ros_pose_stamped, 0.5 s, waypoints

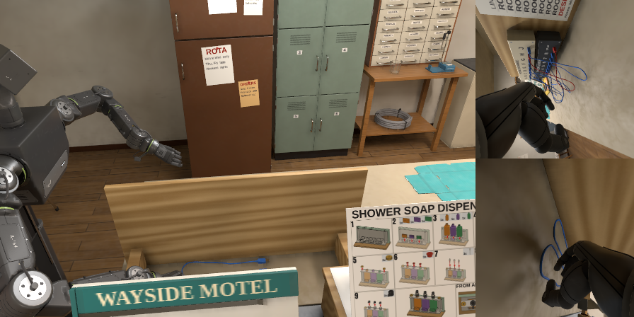R 520 -226 20, 60 -22 -77, 34 94 0, 9, tips 14 24 91, 15 54 92, 5 37 62, -8 34 55, -18 33 50. L 471 302 187, 56 47 -68, -64 77 0, 16, tips 14 -19 90, 14 -59 92, 5 -36 62, -8 -34 55, -18 -33 50. Base. Camera 704 -975 1019, 1 84 -54, 100 -4 -4
right_pose: {position: {x: 0.5196, y: -0.2263, z: 0.0200}, orientation: {x: 0.163, y: 0.926, z: -0.059, w: 0.335}}
right_gripper: {position: 0.0088}
right_thumb: {thumb_x: 0.0142, thumb_y: 0.0242, thumb_z: 0.0908}
right_index: {index_x: 0.0145, index_y: 0.0544, index_z: 0.0916}
right_middle: {middle_x: 0.0054, middle_y: 0.0367, middle_z: 0.0620}
right_ring: {ring_x: -0.0081, ring_y: 0.0337, ring_z: 0.0553}
right_little: {little_x: -0.0179, little_y: 0.0330, little_z: 0.0498}
left_pose: {position: {x: 0.4706, y: 0.3020, z: 0.1874}, orientation: {x: -0.313, y: 0.862, z: 0.137, w: 0.375}}
left_gripper: {position: 0.0158}
left_thumb: {thumb_x: 0.0140, thumb_y: -0.0194, thumb_z: 0.0904}
left_index: {index_x: 0.0143, index_y: -0.0593, index_z: 0.0917}
left_middle: {middle_x: 0.0048, middle_y: -0.0363, middle_z: 0.0620}
left_ring: {ring_x: -0.0080, ring_y: -0.0340, ring_z: 0.0554}
left_little: {little_x: -0.0180, little_y: -0.0326, little_z: 0.0501}
base: {forward: 0.0000, left: 0.0000, turn_left: 0.000}

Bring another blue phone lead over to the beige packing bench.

right_pose: {position: {x: 0.5196, y: -0.2266, z: 0.0002}, orientation: {x: 0.156, y: 0.928, z: -0.057, w: 0.335}}
right_gripper: {position: 0.0023}
right_thumb: {thumb_x: 0.0151, thumb_y: 0.0300, thumb_z: 0.0889}
right_index: {index_x: 0.0160, index_y: 0.0477, index_z: 0.0897}
right_middle: {middle_x: 0.0054, middle_y: 0.0367, middle_z: 0.0613}
right_ring: {ring_x: -0.0081, ring_y: 0.0336, ring_z: 0.0542}
right_little: {little_x: -0.0180, little_y: 0.0331, little_z: 0.0487}
left_pose: {position: {x: 0.4705, y: 0.3018, z: 0.1875}, orientation: {x: -0.314, y: 0.861, z: 0.137, w: 0.375}}
left_gripper: {position: 0.0154}
left_thumb: {thumb_x: 0.0141, thumb_y: -0.0199, thumb_z: 0.0906}
left_middle: {middle_x: 0.0047, middle_y: -0.0363, middle_z: 0.0621}
left_ring: {ring_x: -0.0080, ring_y: -0.0339, ring_z: 0.0552}
left_little: {little_x: -0.0178, little_y: -0.0326, little_z: 0.0499}
base: {forward: 0.0002, left: -0.0002, turn_left: 0.000}
